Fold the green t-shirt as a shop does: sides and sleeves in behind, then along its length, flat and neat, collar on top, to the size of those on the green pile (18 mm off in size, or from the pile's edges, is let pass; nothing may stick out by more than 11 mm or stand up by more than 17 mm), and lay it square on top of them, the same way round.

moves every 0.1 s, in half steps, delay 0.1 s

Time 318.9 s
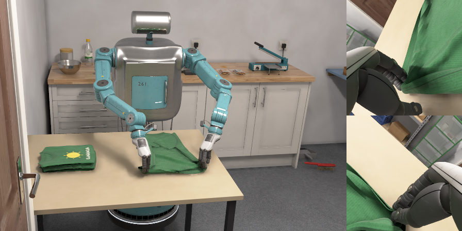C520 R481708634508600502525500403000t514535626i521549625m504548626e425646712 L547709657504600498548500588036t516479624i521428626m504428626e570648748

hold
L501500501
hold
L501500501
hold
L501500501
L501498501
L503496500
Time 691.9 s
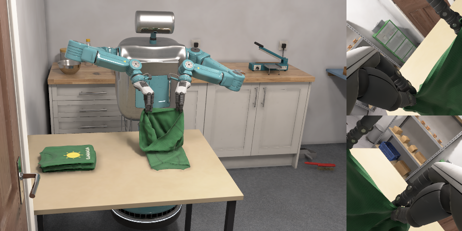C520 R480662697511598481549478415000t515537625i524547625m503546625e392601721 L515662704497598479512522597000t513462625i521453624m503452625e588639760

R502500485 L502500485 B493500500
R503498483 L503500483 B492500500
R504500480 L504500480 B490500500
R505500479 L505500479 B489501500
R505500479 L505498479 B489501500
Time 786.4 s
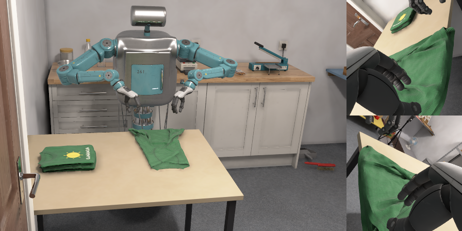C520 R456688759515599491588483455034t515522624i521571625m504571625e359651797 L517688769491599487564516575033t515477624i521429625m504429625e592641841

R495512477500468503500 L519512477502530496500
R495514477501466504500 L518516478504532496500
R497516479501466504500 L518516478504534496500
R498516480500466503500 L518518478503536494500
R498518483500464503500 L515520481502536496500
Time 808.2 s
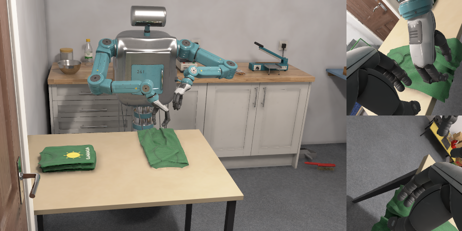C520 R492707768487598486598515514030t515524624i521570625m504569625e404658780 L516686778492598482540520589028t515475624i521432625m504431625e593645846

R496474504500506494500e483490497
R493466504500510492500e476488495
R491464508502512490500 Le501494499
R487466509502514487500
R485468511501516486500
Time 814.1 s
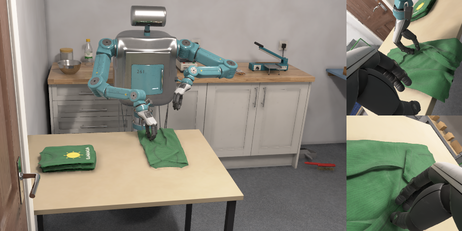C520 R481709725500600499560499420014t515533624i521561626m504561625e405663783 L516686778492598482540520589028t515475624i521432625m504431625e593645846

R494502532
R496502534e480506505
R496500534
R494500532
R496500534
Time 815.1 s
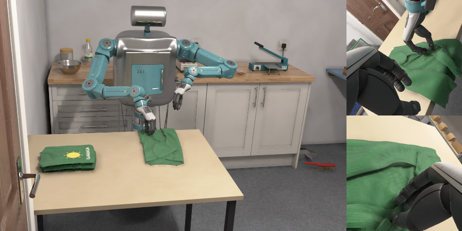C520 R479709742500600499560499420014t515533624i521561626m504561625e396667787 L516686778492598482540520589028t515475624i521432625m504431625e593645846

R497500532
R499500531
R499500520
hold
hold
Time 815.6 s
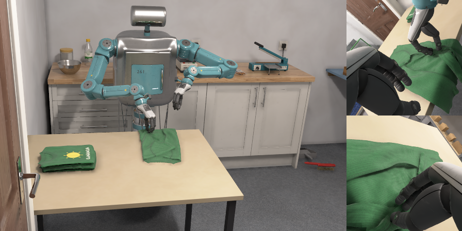C520 R479709748500600499560499420014t515533624i521561626m504561625e394669789 L516686778492598482540520589028t515475624i521432625m504431625e593645846

hold
R500500500
hold
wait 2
R500500500497500497500 L502502485499502499500t500506500i500493500m500494500
R499500501495500494500 L504502469499506496500t500512500i500488500m500488500
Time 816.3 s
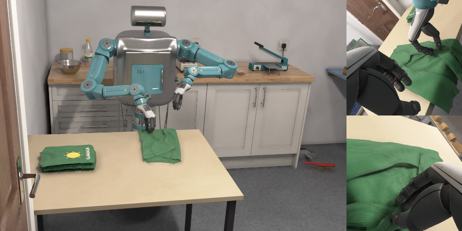C520 R479709748501600499560498420014t515533624i521561626m504561625e394669789 L516686777492598481541520589031t515476624i521430625m504430625e593645846

R499500501492500494500 L506502459500508494500t500516500i500484500m500484500
R499498501490500493500 L506502456500508494500t500518500i500483500m500483500
R499498501489500491500 L506504451499510493500t500518500i500482500m500482500
R497500503488500490500 L503506448498510491500t500518499i500485500m500482500
R497500503485500490500 L501506445498512491500t500515499i500486499m500485500
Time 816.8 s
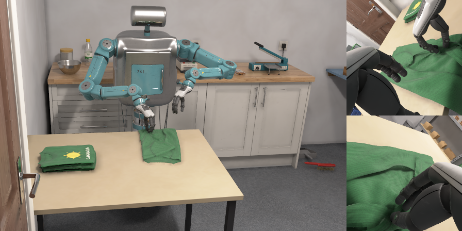C520 R478709748508599490560487421014t515533624i521561626m504561625e390672793 L517687765497598481549518585084t515502624i521403626m504403625e590644838

R497500503485500490500 L501506445498512491500t500510499
R499498501485500490500 L499506443498512491500i500496499m500496500
R497500503486500488500e481508515 L495508442498512491500e476490457
R497500503486500488500 L491510440496514490500
R497500503488500490500 L490510442498514489500
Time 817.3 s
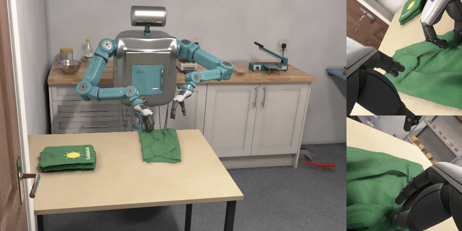C520 R478708748518596477558471424014t515533624i521561626m504561625e385674797 L517689750503598479560515579096t515512623i521396625m504394625e584642828

R500498503489500491500 L488510443498514489500i500498499
R499500501489500491500 L487512444498514489500
R499500501490500493500 L484514447496516490500
R499500501492500494500 L479514451496516490500
R499500501494500497500 L471514451496516490500
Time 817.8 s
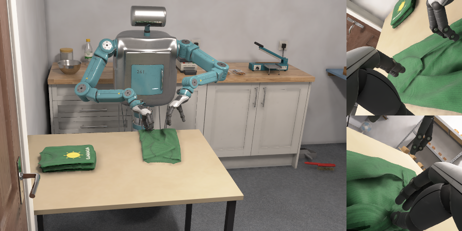C520 R478708749524592468555460427014t515533624i521561626m504561625e382677802 L513692736509597476571510569096t515512623i521399626m504394625e574642817

L462516448496516490500
L454518447496516493500
L448520450496516493500
L448520456496516493500
L452522463496516493500
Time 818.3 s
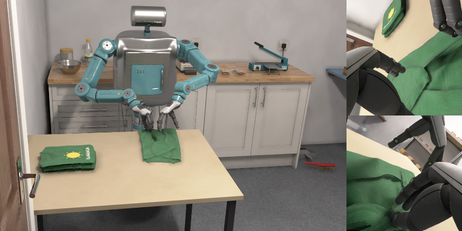C520 R478708749524591467555459427014t515533624i521561626m504561625e382678802 L501697723513595472581506558096t515512623i521399626m504394625e557643806

L464522473496516493500
L478522482496514493500
L489522491
L496522498499504499500
L500522500
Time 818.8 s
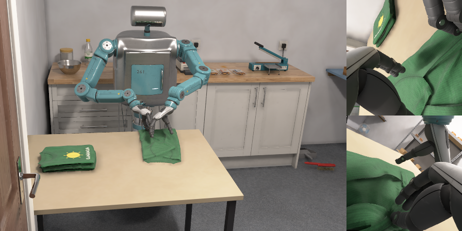C520 R478708749525591467555459427014t515533624i521561626m504561625e382677802 L495703719514594468587504550096t515512623i521399626m504394625e548645803

L500522500
L500522500
L500518500e494502500
L500518500
L500516500
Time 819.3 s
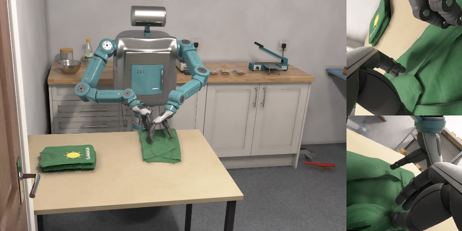C520 R478708748525591467555459427014t515533624i521561626m504561625e382677802 L495708719514594468587504549096t515512623i521399626m504394625e547647804

L500518500
L501514499
hold
L500502500
hold
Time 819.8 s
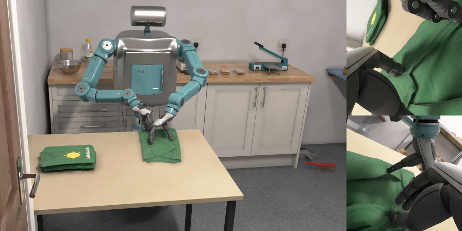C520 R478708749525591467555459427014t515533624i521561626m504561625e382677802 L495711719514594468587504549096t515512623i521399626m504394625e546649804

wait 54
L500500497500498500500
R500500503 L500500494
R501500504 L502500490500498500500
R501500507 L502500490500496500500
R501498507 L502502490500496500500
R500498508 L503502489500496500500
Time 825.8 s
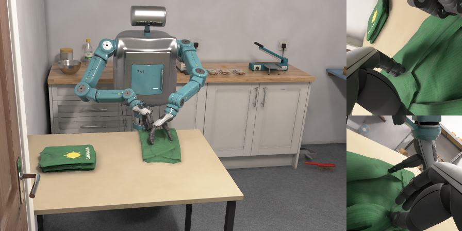C520 R478708750525591467555459427014t515533624i521561626m504561625e382678803 L496711717515594469586504552096t515512623i521399626m504394625e543648803

R500500508 L503500486500496500500
R500500508 L503500486500494500500i500495498
R501498507 L502500485500494500500i500494498
R501498510 L502500485500494500500
R501500510 L502500485t501500500i500495498
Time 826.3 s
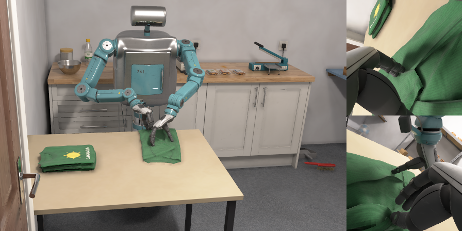C520 R478707752524591467555459427014t515533624i521561626m504561625e382678804 L496711713516594470583504555096t515512623i521396625m504394625e539648802

R501500510 L505500485500496500500
R500500508 L502500485500494500500i500499500
R500498508 L503500486499494499500
R500498508 L502500485499494499500
R501500507 L503502486
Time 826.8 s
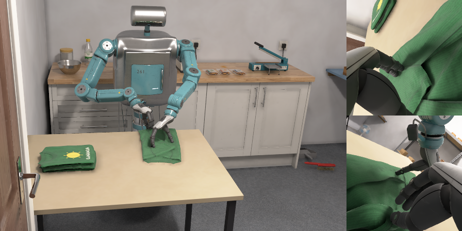C520 R478707754525591467555459427014t515533624i521561626m504561625e382679805 L497711710517594470581504559096t516513623i521393624m504394625e533647801

R501500507 L502500487500496500500
R501500507 L502500490
R501498507 L502500490500496500500t499500500i500501500
L500502492
hold
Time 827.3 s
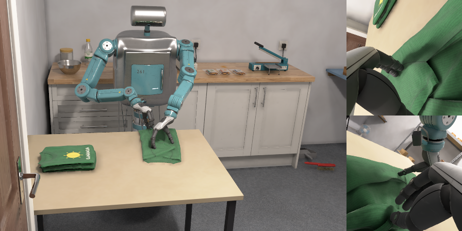C520 R479707756525591467555459427014t515533624i521561626m504561625e382679805 L498711707518594471579504562096t515513623i521394624m504394625e526646800

hold
hold
R500500500 Lt500499500
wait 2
Li500501500
hold
L500500500i500503501
Li499504501
Li499505502
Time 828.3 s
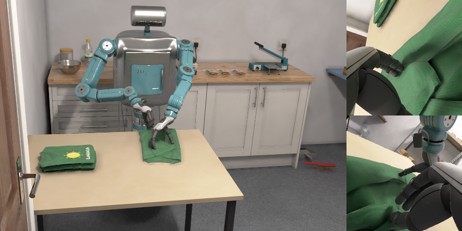C520 R479707756525591467555459427014t515533624i521561626m504561625e382679805 L498711706518594471579504562096t515512623i521396624m504394625e525646800

Li500506501
Li500506501
Li500505501
Li500505502
Li500504501
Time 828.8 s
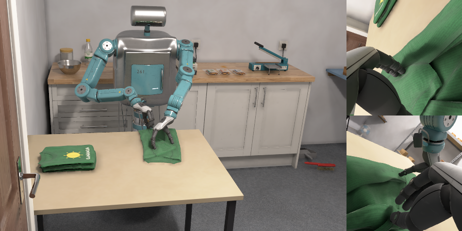C520 R479707756525591467555459427014t515533624i521561626m504561625e382679805 L498711706518594471579504562096t515512623i521402626m504394625e525646800

Li500504501
hold
hold
hold
Li501501500
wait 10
Li500502500
hold
Li500503501
Li500504501
Li500503501
hold
hold
L501492501
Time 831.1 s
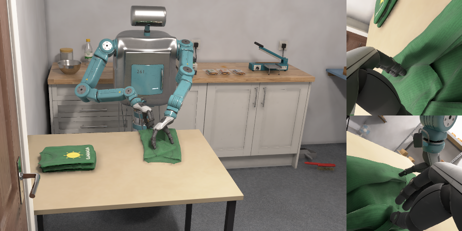C520 R479707756525591467555459427014t515533624i521561626m504561625e382679805 L498710706518594471579504562096t515512623i520405627m504394625e525646800

L501482504i501501500
L500474506i501500500
L498474510i500492498
L498484513500502500500i500489498
L498494515500504500500i500490498
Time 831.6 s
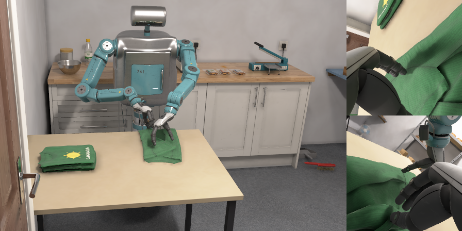C520 R479707756525591467555459427014t515533624i521561626m504561625e382679805 L497705708518594471579504561096t515512623i521399625m504394625e535645800

L496498520500508500500
L493500525500510500500
L495500530500510500500e539498507
L495500530501510501500e538496509
L495500527501510501500
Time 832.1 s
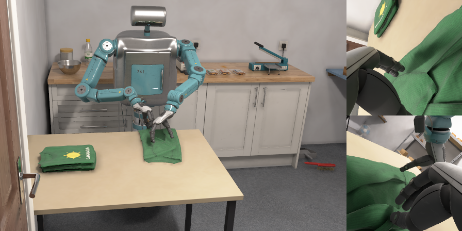C520 R479707756525591467555459427014t515533624i521561626m504561625e382680805 L496705715516594469583504555096t515512623i521396625m504394625e544645802

L495500524500510500500
L498502518500508500500
L498506513500506500500
L498514507
L497522506
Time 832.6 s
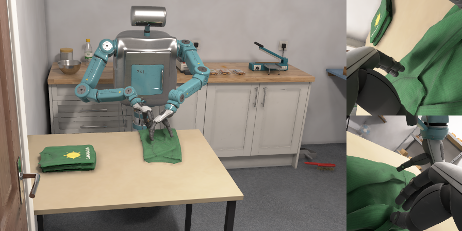C520 R479707756525591467555459427014t515533624i521561626m504561625e382680805 L495706719514594468587504550096t515512623i521396625m504394625e548646803

L498526504
L500524503
L500516500
hold
hold
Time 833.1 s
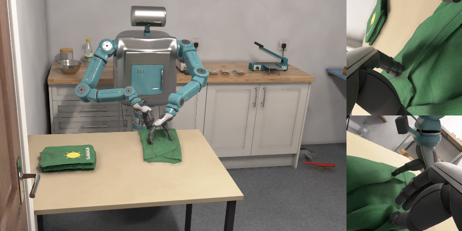C520 R479707756525591467555459427014t515533624i521561626m504561625e382680805 L495711719514594468587504550096t515512623i521396625m504394625e546649804

Li500498499
Lt501500500
Li500497499
hold
Li500496499
Lt501499500
hold
R500492500
R499484501 Lt501499500
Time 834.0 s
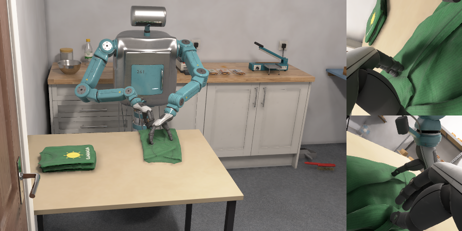C520 R479707756525591467555459427014t515533624i521561626m504561625e382680805 L495711719514594468587504550096t515512622i521394624m504394625e546649804

R500476503 Lt501498500
R500474503 Lt501497500
R500474506 L501500499t502496501
R498478507e496490490 L502500496t502496501i501499499
R495482510497500497500 L502502493500498500500t501497501
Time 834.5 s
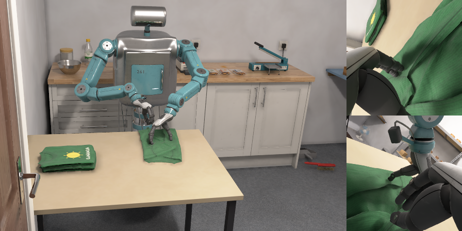C520 R478701757525591467555459427014t515533624i521561626m504561625e381678803 L495711719514594468587504550096t516509623i521394624m504394625e546648804

R492484512493500495500 L502502490500496500500
R487488518493500495500 L502502490
R481488520492500494500 L502502490499496501500i500496499
R473490527493500493500 L503502489i500495498
R470492533492500494500 L503502489500496500500
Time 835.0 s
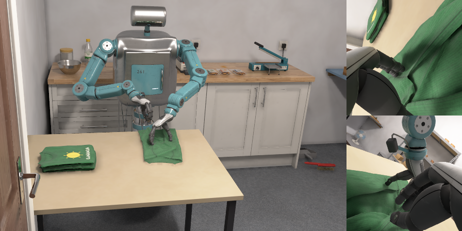C520 R475697761528588462553453430014t515533624i521561626m504561625e376678808 L496711717515594469585504552096t516508623i522395624m504394625e544648803

R467494536493500495500 L500502489500496500500i500499500
R467494536493500495500 L500502489500496500500i499501501
R466496534495500494500 L502502490t499498501
R468498533495500494500 L502502490499498501500
R471500530494500497500 L503502492499498501500
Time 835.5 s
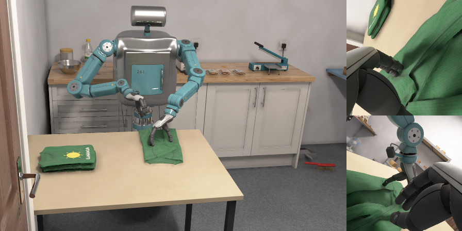C520 R467695770533584457551446433014t515533624i521561626m504561625e365677818 L496711714516594469584504555096t516508623i521395624m504394625e541648802

R475500526496500498500e469488523 L502502493500498500500t500499500
R485502514 L502502496500498500500
L500502497
R500500500
Lt500499500i501498499
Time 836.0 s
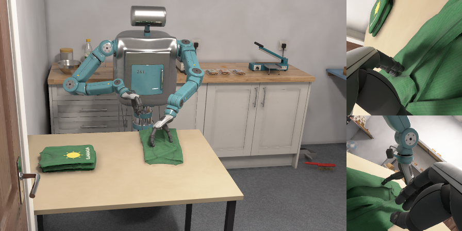C520 R463695775534583455550444434014t515533624i521561626m504561625e361676821 L496711713516594470583504556096t515508623i521395625m504394625e539648802

R500500500
hold
Li500496499
hold
Lt501499500i500496498
hold
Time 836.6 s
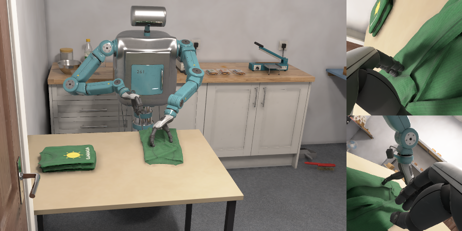C520 R463695775534583455550444434014t515533624i521561626m504561625e361676821 L496711713516594469583504556096t515508623i521393624m504394625e539648802

Li501500500
Li500501501
hold
hold
Li500501500
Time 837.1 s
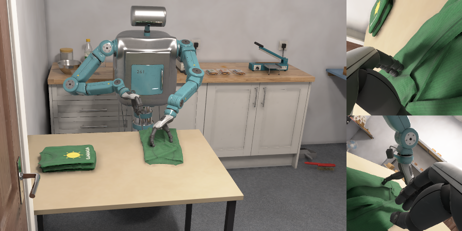C520 R463695775534583455550444434014t515533624i521561626m504561625e361676821 L496711713516594469583504556096t516508623i521393624m504394625e539648802

hold
Li500501500
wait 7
Li499501500
Li499503500
Li499504501
Li500504501
Li500500501
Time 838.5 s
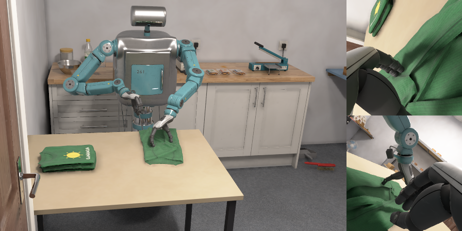C520 R463695775534583455550444434014t515533624i521561626m504561625e361676821 L496711713516594469583504556096t516508623i520398625m504394625e539648802

Li501499500
Li501498499
Lt501499500i501500499
hold
Li500502501
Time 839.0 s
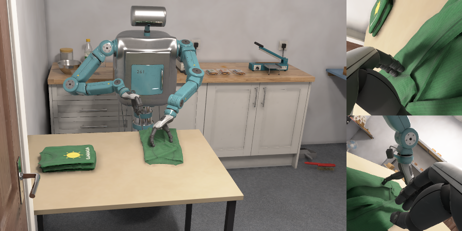C520 R463695775534583455550444434014t515533624i521561626m504561625e361676821 L496711713516594469583504556096t516508623i521397624m504394625e539648802

Li500505502
Li500506502
Li500506501
Li500504501
Li500503501
Li500503501
hold
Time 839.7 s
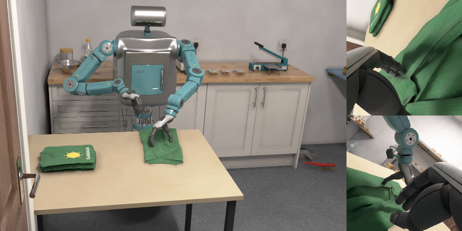C520 R463695775534583455550444434014t515533624i521561626m504561625e361676821 L496711713516594469583504556094t516508623i521403626m504394625e539648802

Li500503501
hold
hold
Li500502500
Li500501500
Li500500499
Li500499500
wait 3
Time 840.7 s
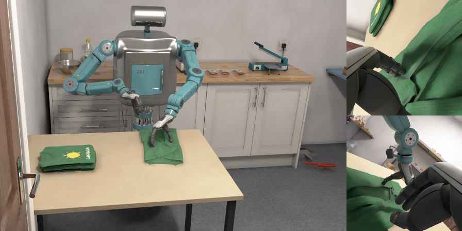C520 R463695775534583455550444434014t515533624i521561626m504561625e361676821 L496711713516594469583504556094t516508623i520403627m504394625e540648802

hold
Li501500499
Li501499499
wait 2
Li500501501
Li500502501
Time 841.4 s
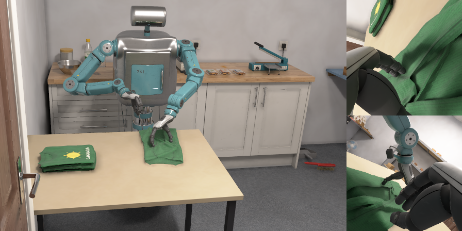C520 R463695775534583455550444434014t515533624i521561626m504561625e361676821 L496711713516594469583504556095t516508623i521402626m504394625e540648802

L500502497500498500500
L500502494i500502500
L502502493500496500500
L502502493500494500500
L502502493500494500500
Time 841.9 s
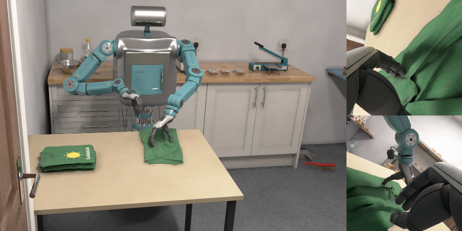C520 R463695775534583455550444434014t515533624i521561626m504561625e361676821 L497711712517594470581504558094t516508623i521404626m504394625e538648802

L500502492500494500500t499500500i500501501
L502502490500494500500i500502501
L500502489500494500500
L502502490500492500500i500501500
L502502490500492500500
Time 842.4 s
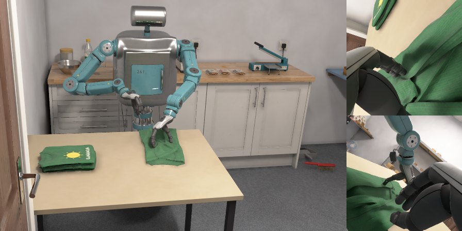C520 R463695775534583455550444434014t515533624i521561626m504561625e361676821 L497711710518594471578504563094t515508622i521405627m504394625e535648801

L503502489500494500500i500499499
L502502487500494500500
L500502489499492499500i500499500
L502502490499492499500i500500501
L500502492500494500500t501499500
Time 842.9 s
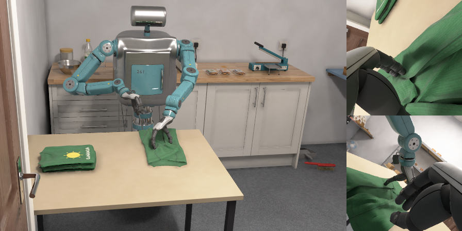C520 R463695775534583455550444434014t515533624i521561626m504561625e361676821 L497711708520594472574504567095t515508622i521403626m504394625e531647800

L500500492500494500500i500501500
L500502492500494500500i500500499
L502502493500494500500i500498499
L502502493
L502500493500496500500
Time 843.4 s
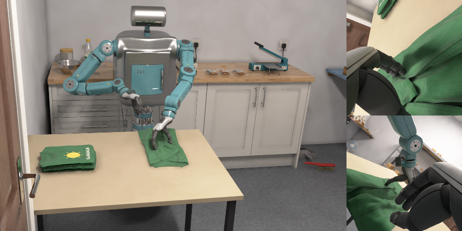C520 R463695775534583455550444434014t515533624i521561626m504561625e361676821 L497711706521594473571504570095t516508622i521402626m504394625e526646800

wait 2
Li500501500
hold
Li500501500
Li500502500
Li500502501
Li500503501
hold
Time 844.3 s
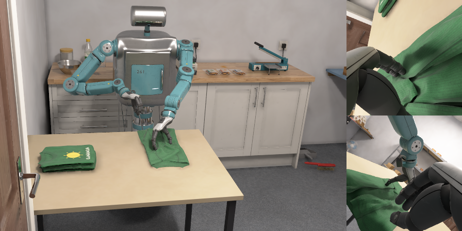C520 R463695775534583455550444434014t515533624i521561626m504561625e361676821 L497711706521594473570505571094t516508622i521405627m504394625e525646800

Lt501500500
Li500501500
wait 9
Lt501499500
hold
Lt502500500
hold
hold
hold
hold
hold
hold
Li499502500
hold
Li500502501
Li500502501
Li500501500
hold
Li500499500
Li501499500
hold
hold
Li500499500
hold
hold
L500502500500502500500
